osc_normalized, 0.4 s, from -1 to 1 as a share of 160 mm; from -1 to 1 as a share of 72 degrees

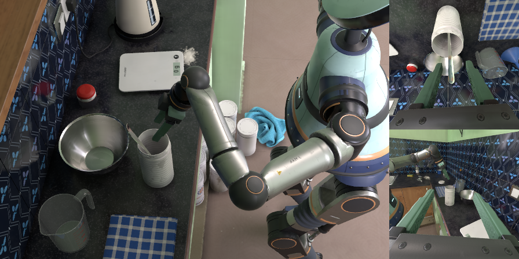R 363 -355 1231, 37 93 -7, 93 -37 -4, 80. L 517 186 1097, 46 1 -89, -4 100 -1, 47. Camera 300 1038 2337, 8 -57 -82, -99 -10 -3

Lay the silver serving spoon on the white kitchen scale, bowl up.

[0.000, 0.000, 0.000, 0.000, 0.000, 0.000, -1.00, 0.069, -0.066, -0.028, -0.001, 0.005, -0.002, 0.03]
